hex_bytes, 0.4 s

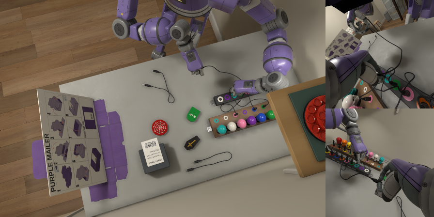R 176 1045 434, 28 96 -7, 30 -15 -94, 0, tips 18 35 107, 20 55 108, 7 45 62, -10 43 56. L 366 1113 346, -6 99 -14, 97 2 -23, 0, tips 15 -36 124, 17 -55 125, 7 -44 64, -10 -42 56. Base. Camera 1181, 1 97 23, 100 -1 0

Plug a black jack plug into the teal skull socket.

800800800800800800FEA800800800800800800800800800800800800819800850800800800FFF800800800800800800800800800800800800800800800
